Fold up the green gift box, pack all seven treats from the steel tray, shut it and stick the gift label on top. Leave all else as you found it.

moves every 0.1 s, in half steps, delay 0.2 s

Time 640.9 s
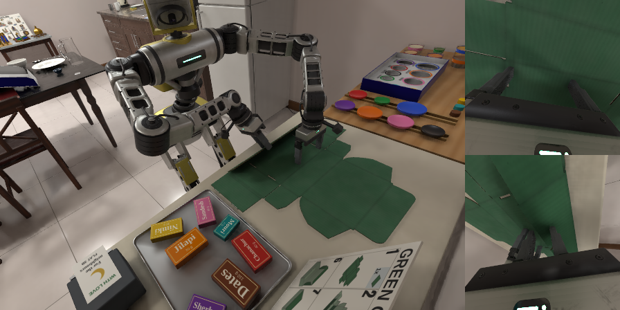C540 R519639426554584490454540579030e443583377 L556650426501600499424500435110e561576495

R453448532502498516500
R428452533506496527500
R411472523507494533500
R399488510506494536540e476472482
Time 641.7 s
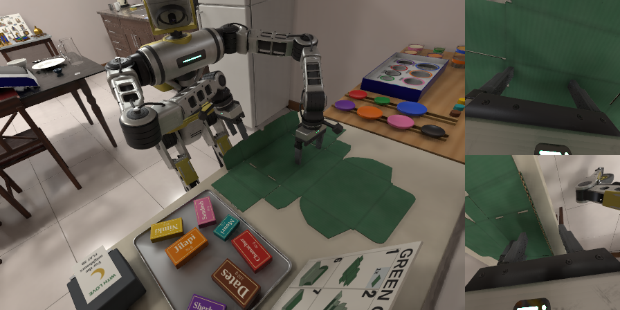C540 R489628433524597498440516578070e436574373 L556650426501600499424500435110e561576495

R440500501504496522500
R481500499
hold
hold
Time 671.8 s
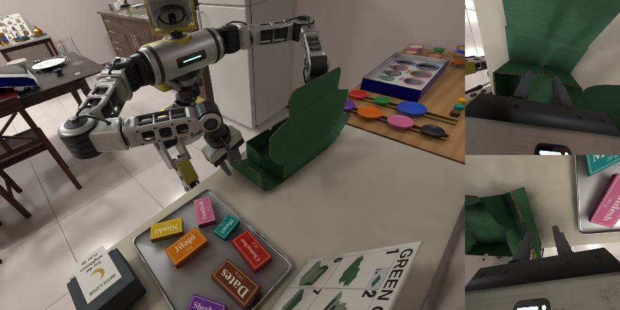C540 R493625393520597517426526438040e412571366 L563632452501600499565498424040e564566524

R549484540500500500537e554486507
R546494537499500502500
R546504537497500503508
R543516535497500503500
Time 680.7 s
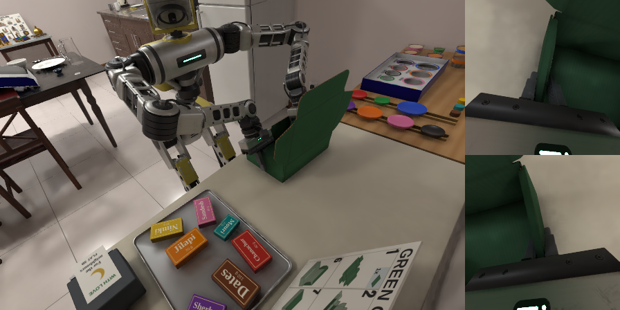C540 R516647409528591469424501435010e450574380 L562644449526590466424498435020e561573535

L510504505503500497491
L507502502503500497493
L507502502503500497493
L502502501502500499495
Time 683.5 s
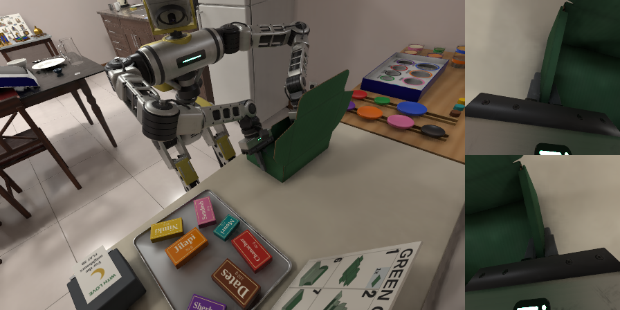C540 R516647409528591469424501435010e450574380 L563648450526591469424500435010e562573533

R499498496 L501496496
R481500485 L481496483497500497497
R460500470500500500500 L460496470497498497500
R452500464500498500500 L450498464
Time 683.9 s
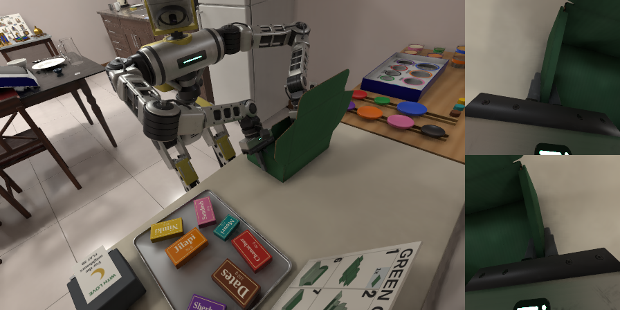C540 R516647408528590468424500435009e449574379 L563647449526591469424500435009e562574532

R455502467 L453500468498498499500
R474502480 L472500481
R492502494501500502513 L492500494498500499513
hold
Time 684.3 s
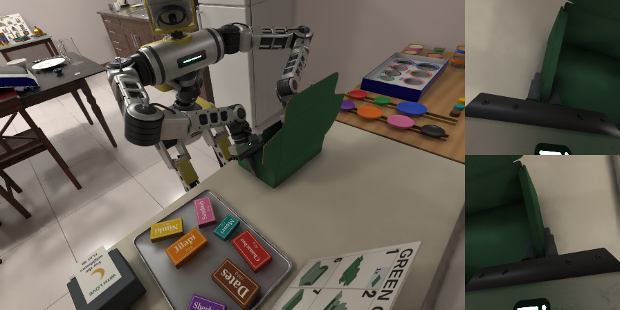C540 R506647401529590468425501434009e439572374 L553647442528591469425500434009e563576524

hold
L500502500500500500500
R499496502 L499496502
R491462511 L490462509e501480512
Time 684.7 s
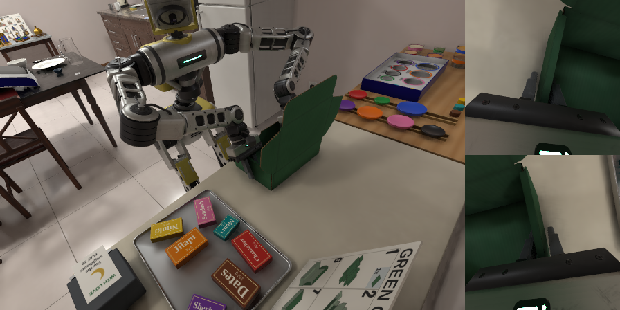C540 R506647401528590468425500434022e439572374 L552647442528590468425500434022e563576524

R484424517 L483424519500498500500e501466525
R486408510 L484414523502494506500e499462527
R491410496 L490424524502488514528e497464526
R474428476 L500438521501474525500e495474526
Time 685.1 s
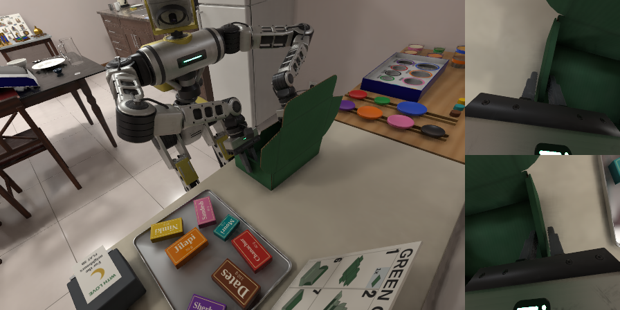C540 R504635403528590468425500434022e437564373 L550636445528591468426499433022e563570528

R452448457 L505452519502462537500
R438472443502500501500 L509460518504458543500
R431492434503502503540 L514462519504458543500
R434500429505502505540 L519464522503458541500
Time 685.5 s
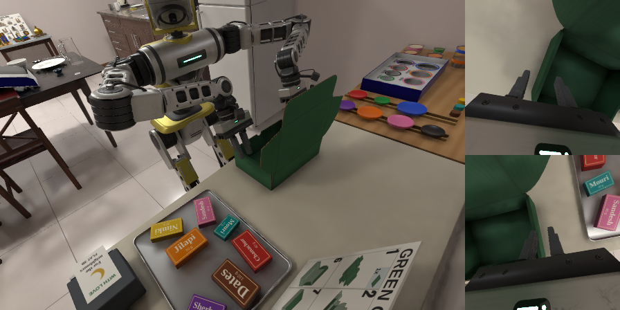C540 R496621397528591468425500434022e423557368 L550623450513596474444486418050e562565534

R441502425508504506540 L523466523501458541500
R464506417509504508524 L525468522501458541500
R487512410507504509500 L525470522503458541500
R512516411508504506500 L527472521504460543500
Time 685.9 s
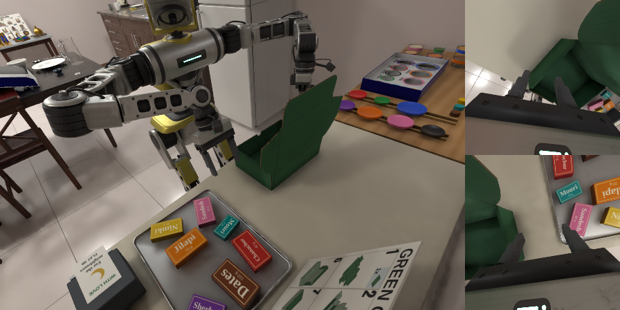C540 R482621380524593473424501436087e403558367 L554615455490597476480475405050e560564540

R527518413508504506500 L526472524504460543500
R539520416507504509500e543504498 L526472524503458541500
R543520417506504507500e552504500 L527472523501458541500
R543518417508504506500 L527470523501458541500
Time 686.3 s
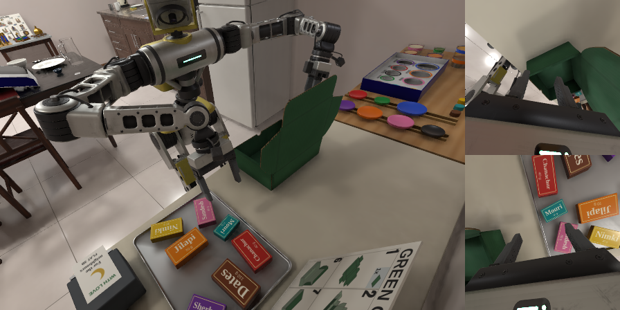C540 R486624360518596478422501438087e406560366 L560608460468590472519477405050e558565545

R542520420508504506500 L526470524503458541500
R542518420506504507500 L525472522503460541500
R541518424506504507500 L524474520503462539500
R526512453 L515482515501476525500
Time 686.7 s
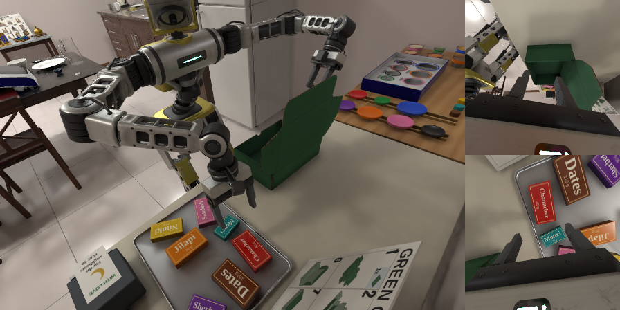C540 R495629342513598484420500440087e421564367 L566601465452578460554491416050e556565549

R508504485500500500500 L505494505
hold
hold
hold
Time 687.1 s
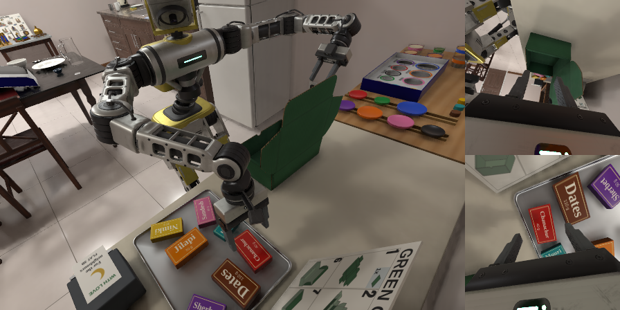C540 R499631334510599486419500441087e428566369 L569598467447570453566500425050e555566551

hold
hold
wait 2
R500530500500500500483
R502560499
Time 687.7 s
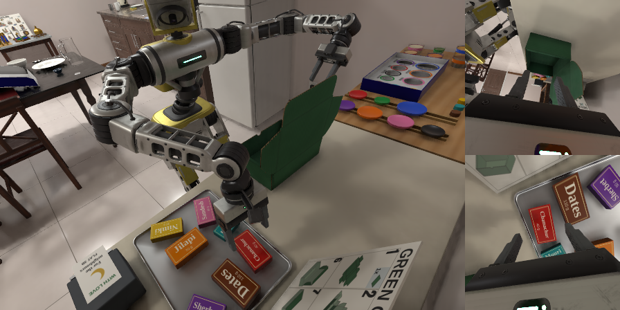C540 R499631334511598486419500441087e428566369 L569598467447571453566500425050e555566551

R502572499
R500564500
R500546500500502500500
R500524500
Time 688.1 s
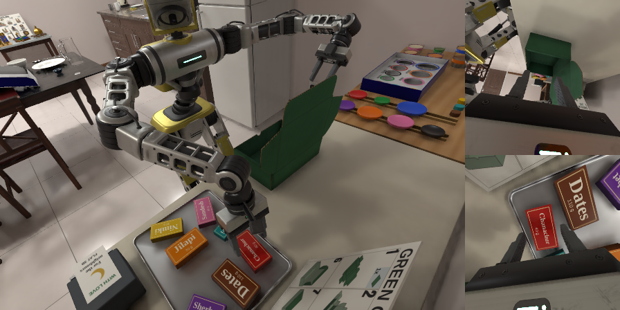C540 R500643334511598486419500441070e430573370 L569598467447571453566500425050e555566551

R500510500500500500500
hold
hold
R501498502500500500482
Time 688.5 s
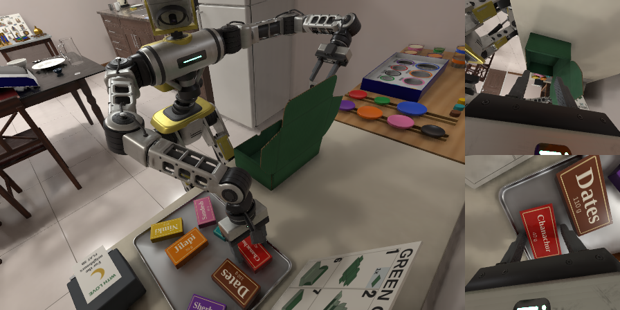C540 R500648334510598486419500442070e431574370 L569598467447571453566500425050e555566551

hold
R500500500
hold
R500500500500500500496
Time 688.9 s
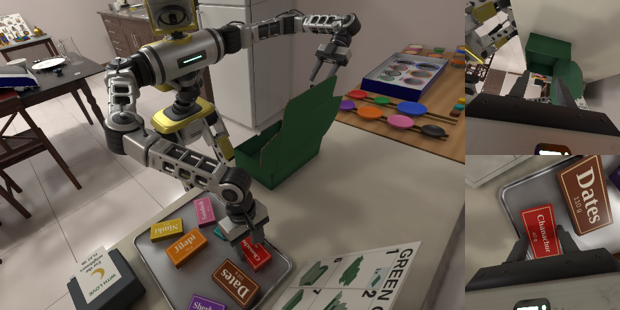C540 R500648334510598486419500442055e431574370 L569598467447571453566500425050e555566551

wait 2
R500456500
R498414501
R495398510500498500500
R488408524
R476430546500498500500
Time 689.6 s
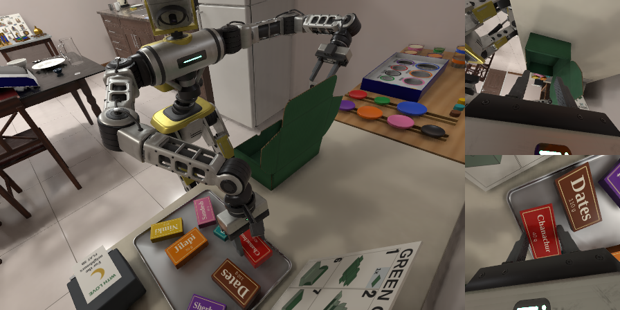C540 R499636334510598486419500441055e427567369 L569598467447571453566500425050e555566551

R464456571500496500500e441466490
R457478583e438474493
R454490588502496501500e443484496
R455496590502496501500e449490498
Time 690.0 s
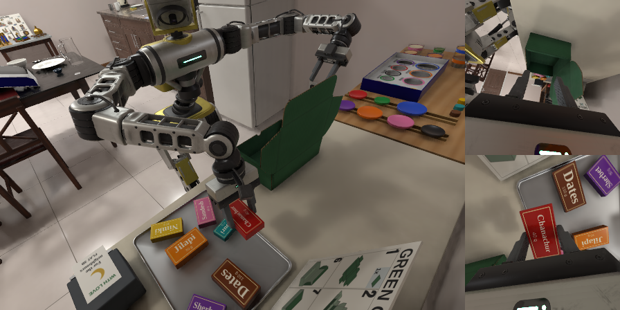C540 R492621349511598485421500439055e415559367 L569598467447570453566500425050e555565551

R457498591502496501500e458492499
R464498593e475494501
R479498595501496502500e496492501
R506496594500496500500
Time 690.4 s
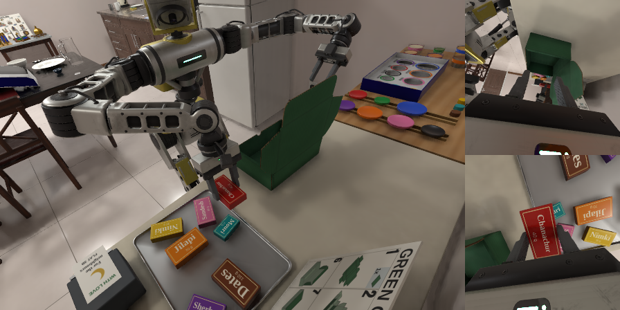C540 R484621366511598486422500437055e406557367 L569598467447570453566500425050e555565551

R532496591502496499500
R557498582
R568498572500496500500
R576498568
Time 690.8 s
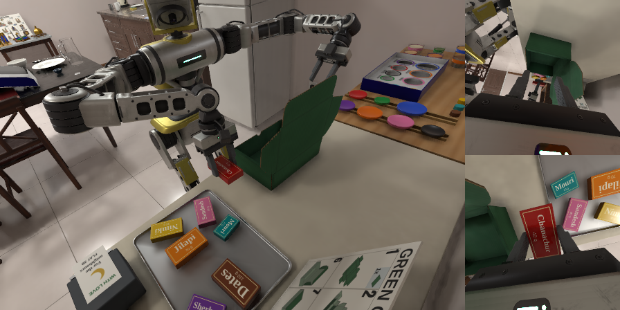C540 R487619386512598486424500435055e417555367 L569598467447571453566500425050e555565551

R577498565e594492529
R575496566502500499500
R575496566
R577498565
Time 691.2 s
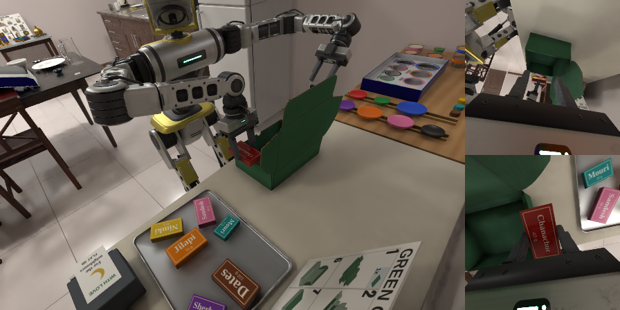C540 R503619401511598486425500434055e438554374 L569598467447571453566500425050e555566551

R574502564
R569518561
R561540553
R541568534
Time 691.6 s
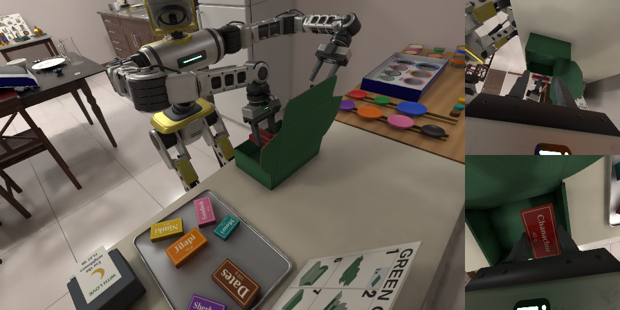C540 R520619416511599487425500434055e456556385 L569598467447571453566500425050e555566551

R521590517
R508598506
R500594500
R499566498
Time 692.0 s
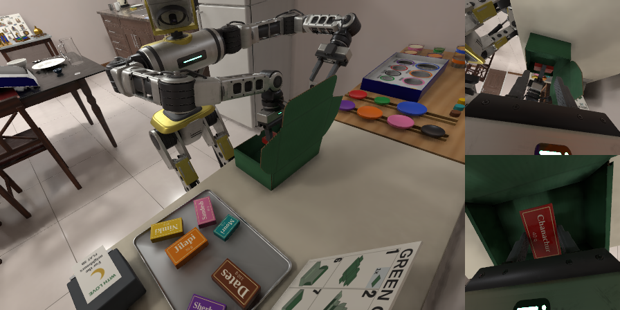C540 R528638423511599487425500434055e463567392 L569598467447571453566500425050e555566551

R500532500500498500514
R500510500500498500509
R498502501500500500500
hold
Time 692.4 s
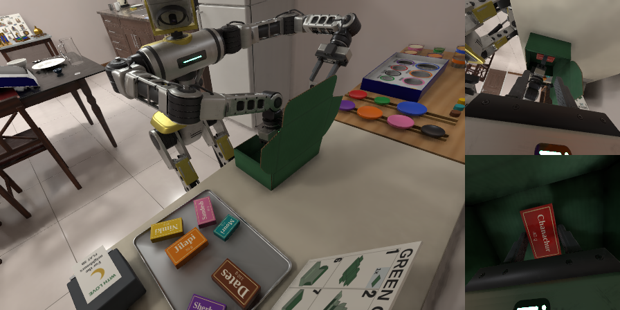C540 R528648423512598487425500433067e464572393 L569598467447571453566500425050e555566551

R499500498
hold
hold
hold
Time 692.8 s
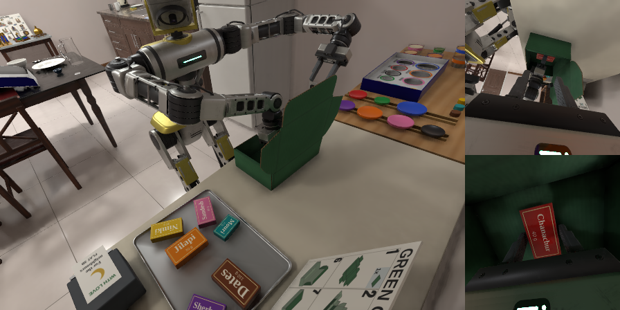C540 R528648423512598487425500434064e464572392 L569598467447571453566500425050e555566551

hold
R500454500
R498410499
R491396492
R480406481
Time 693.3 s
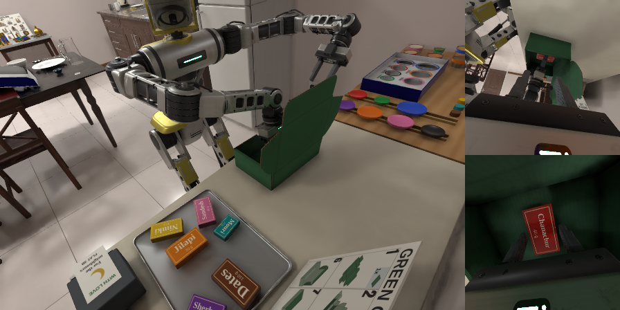C540 R528638422512598487425500434064e463566391 L569598467447571453566500425050e555566551

R457436460500502500500
R435468441502506501518
R424494432505512503500
R422508431505516505500
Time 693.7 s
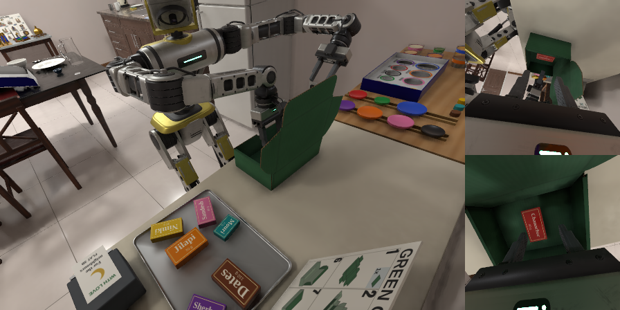C540 R519623414512599487424501435072e453558382 L569598467447570453566500425050e555566551

R422512431505518505500
R422512431505518505500e416498461
R421514429505518505500
R424512430507518504500
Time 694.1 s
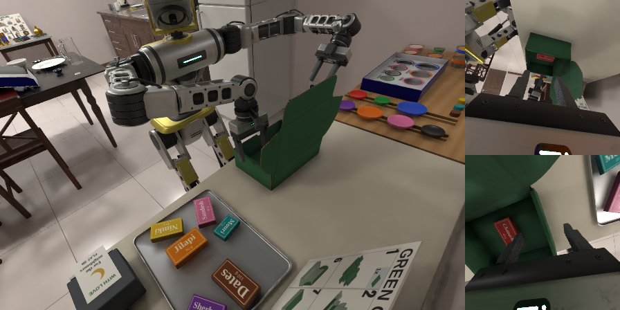C540 R501625399508599491416501446082e434558372 L569598467447570453566500425050e555566551

R424512430507518504500
R422512431505516505500
R422512431505516505500
R424512430505518505500
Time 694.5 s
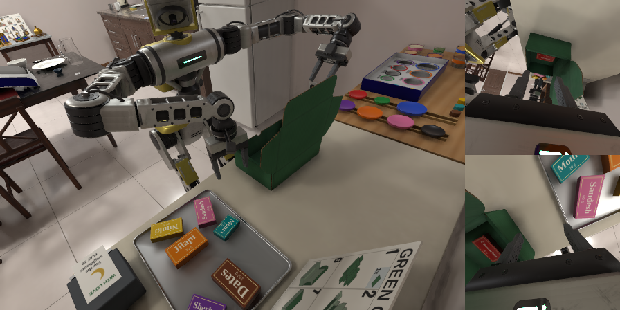C540 R484628383504600495410502457082e413560367 L569598467447570453566500425050e555566551

R424512430505518505500e424504503
R428510435505516505500e433500507
R456506461503510503500
R486502487
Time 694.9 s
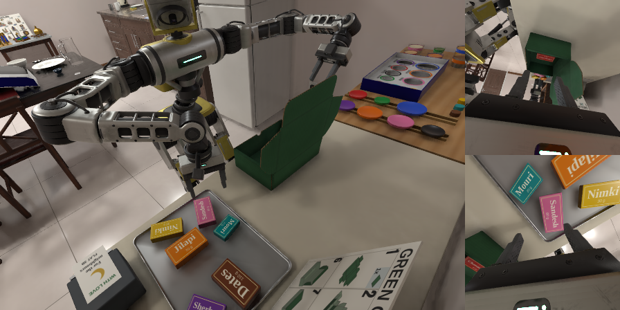C540 R467630368501600499405501470082e396561367 L569598467447570453566500425050e555566551

R499500498
hold
R500506500500500500484
R502530499500502500500
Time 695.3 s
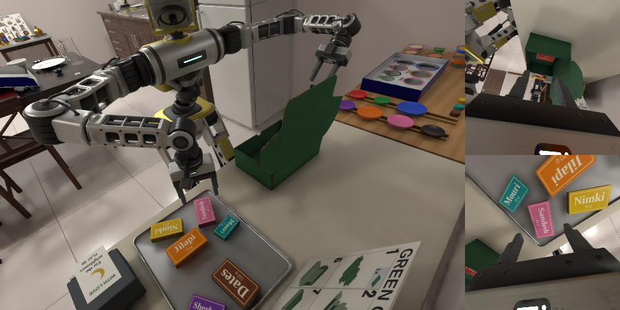C540 R466630366500600500404500471082e395561367 L569598467447571453566500425050e555566551

R501558498
R502570499
R500566500
R500546500
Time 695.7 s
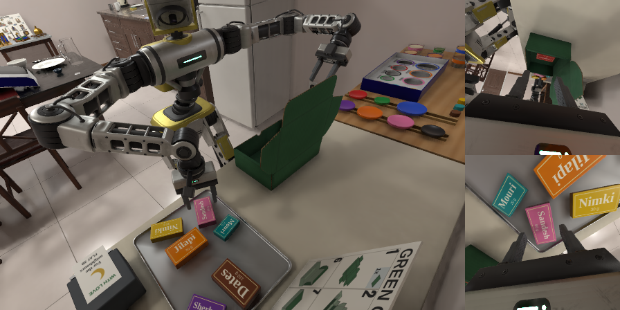C540 R466641366500600500404500472066e397566367 L569598467447571453566500425050e555566551

R500524500
R500510500
hold
hold
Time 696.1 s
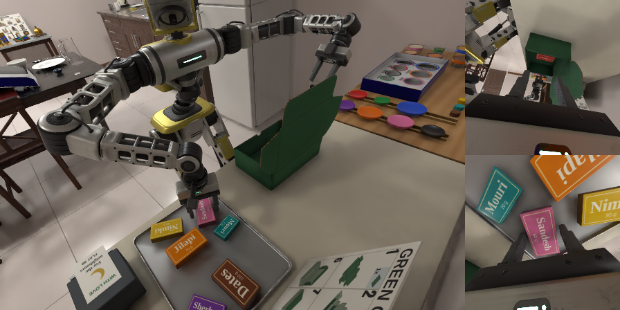C540 R466648366500600500404500472066e398569367 L569598467447571453566500425050e555566551

R500498500500500500481
hold
hold
hold
hold
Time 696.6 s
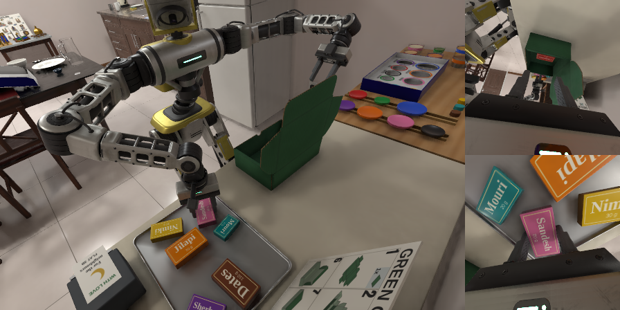C540 R466648366500600500404500472052e398569367 L569598467447571453566500425050e555566551

hold
R500456500
R502414501
R509398508500494500500
R519406517500486500500e511458501
R539430535501484502500 Le499496498
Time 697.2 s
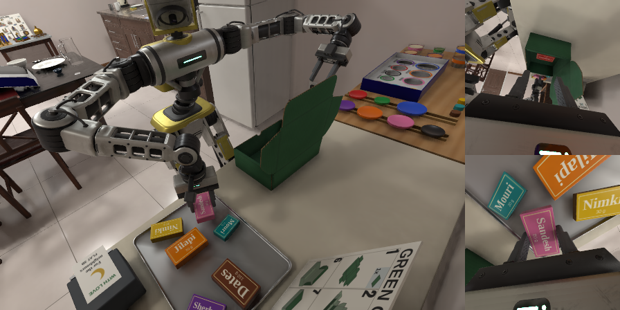C540 R466636366500600500404500471052e396563367 L569598467447571453566500425050e555566551

R558454552501484502500
R570476563500484500500
R573490567500482500500
R576494568502482499500
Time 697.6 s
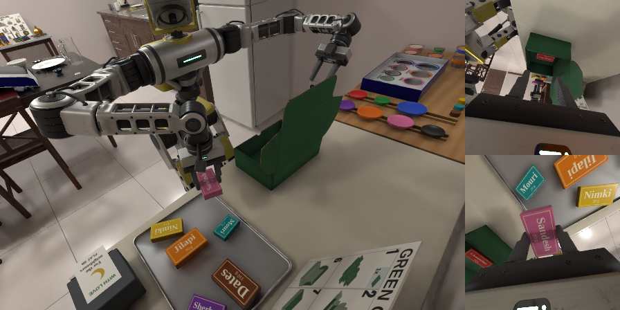C540 R476622375500600500408500460052e408557367 L569598467447571453566500425050e555565551

R576496568501484498500
R576496568499484498500
R576496568500484500500
R574496568500482500500
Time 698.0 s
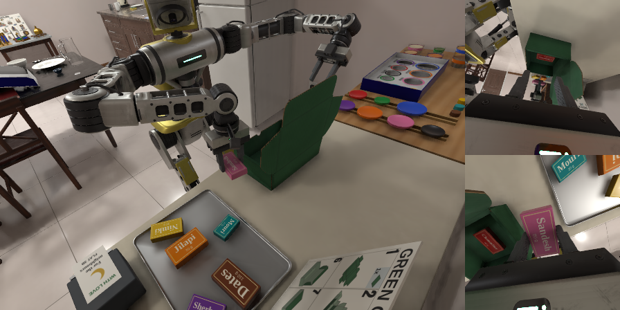C540 R493621390500600500415500448052e427557369 L569598467447571453566500425050e555565551

R573494567499482498500
R575494566499484498500e579494544
R576496568500488500500
R576494568500492500500
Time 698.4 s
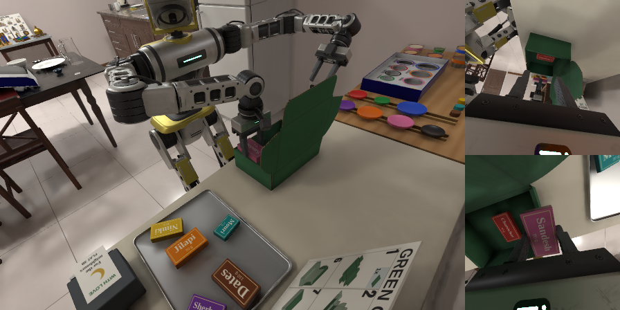C540 R511620407500600500423500436052e446556378 L569598467447571453566500425050e555565551

R574494568
R573496567501500498500
R573502567
R569520561
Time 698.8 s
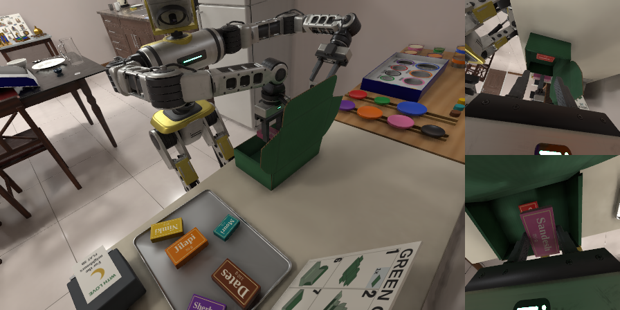C540 R526619421499600500425499433052e463558392 L569598467447571453566500425050e555565551

R562540555
R541568536
R521590517
R507600504
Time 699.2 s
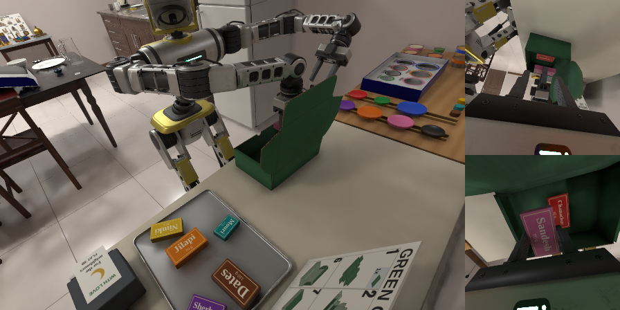C540 R540625434500600500425500434052e474564408 L569598467447571453566500425050e555565551

R502594499
R499564498
R499532498500500500514
R499512498500500500509
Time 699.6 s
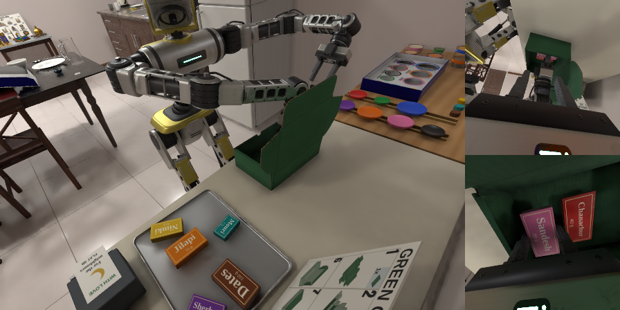C540 R542646435500600500425500434052e475575412 L569598467447571453566500425050e555565551

hold
hold
R500500500
hold
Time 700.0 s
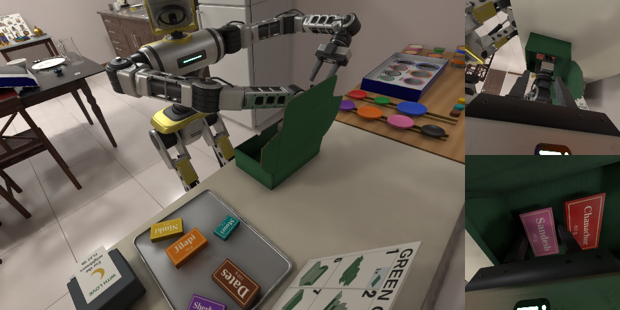C540 R542648435500600500425500434061e475576412 L569598467447571453566500425050e555565551

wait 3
R500454500
R498408499
R490394493
R477404484
R453428468
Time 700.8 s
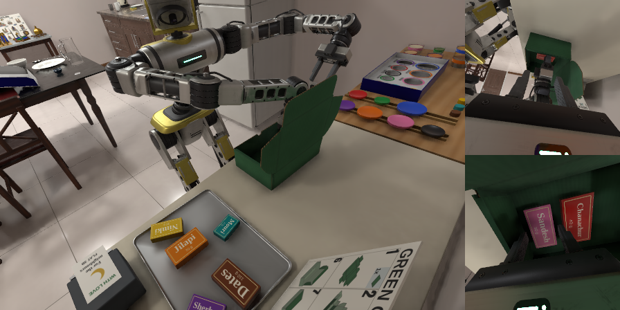C540 R541635435500600500425500434061e474567408 L569598467447570453566500425050e555565551

R430454451
R417478441500502500500
R413494437500510500520
R412502438501530502500e424482430
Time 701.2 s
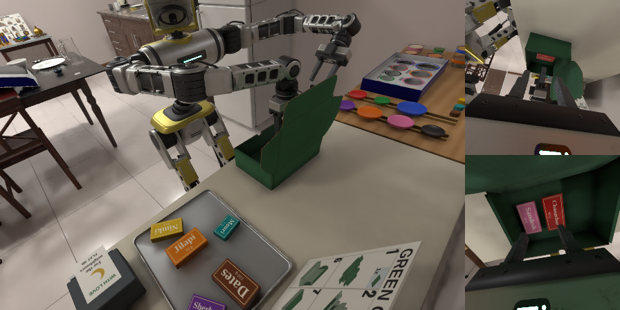C540 R530621426501600500425501434061e463558392 L569598467447570453566500425050e555565551

R412502438501548502500
R412500438501556502500
R411502436501560502500
R412502438501560502500
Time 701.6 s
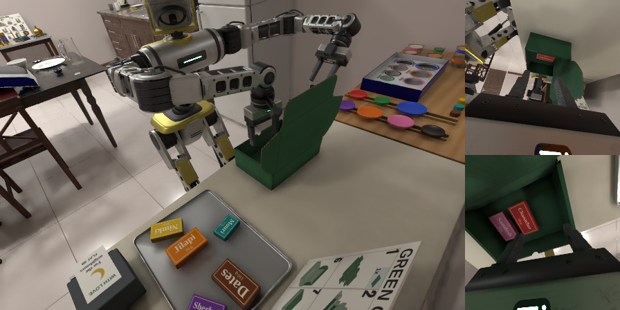C540 R510620413501600500411501455081e444555377 L569598467447570453566500425050e555566551

R412502438501560502500
R410502438501560502500
R412500438501560502500
R413500435501558502500e397494488
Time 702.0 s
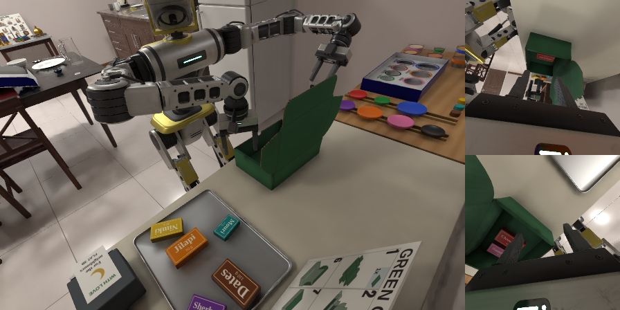C540 R491620399501600500400501500081e422554369 L569598467447570453566500425050e555566551

R413502435501558502500
R415506435501558502500
R418512432500558500500
R423518428500558500500
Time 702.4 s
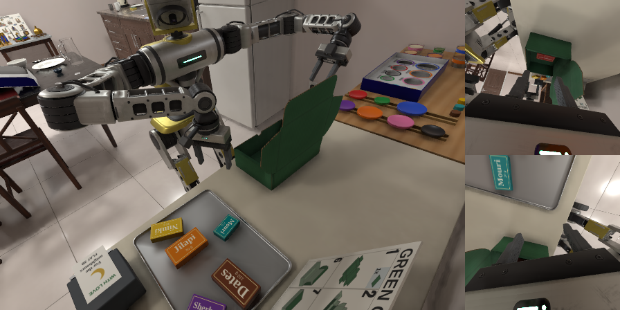C540 R471620385500600500410500544081e399555367 L569598467447570453566500425050e555566551

R427522427499558502500
R431524424499558502500
R432526422500558500500
R432528422500558500500e452512520
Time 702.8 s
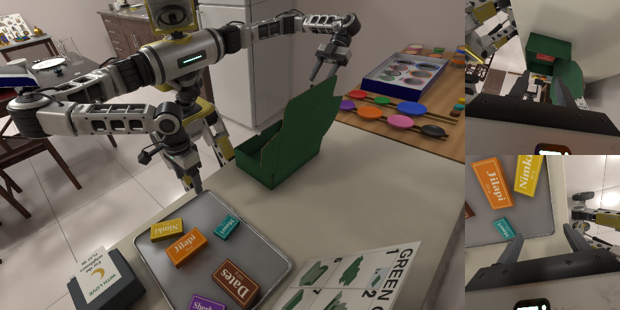C540 R454625369500600500438500579081e381560371 L569598467447570453566500425050e555566551

R438528428500554500500e463508517
R463516457498532501500
hold
R499500498
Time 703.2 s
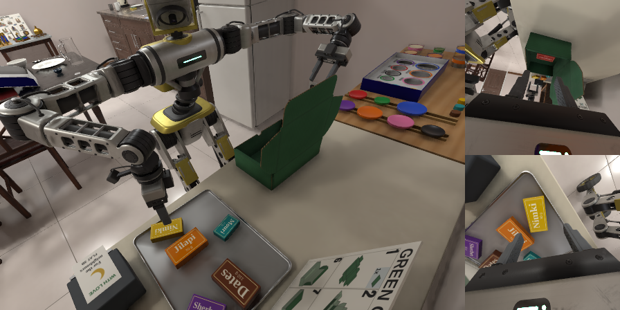C540 R441630353500600500475500597081e373562375 L569598467447571453566500425050e555565551

R500500500500500500500
R500504500500500500484
R502530499
R501558498
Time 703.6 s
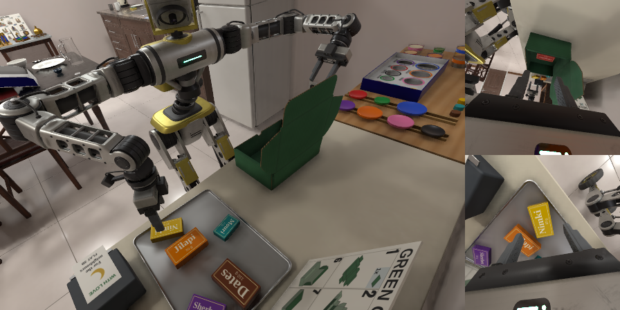C540 R440631352500600500477500597081e373562375 L569598467447571453566500425050e555565551

R499570498
R500566500
R500546500
R500524500
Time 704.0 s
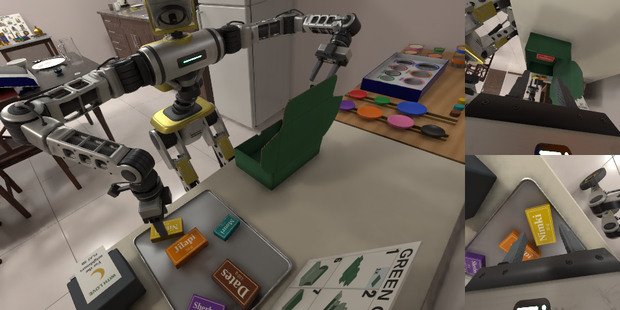C540 R440643352500600500477500597065e375566373 L569598467447571453566500425050e555565551

hold
R502502499
R502500499500500500481
hold
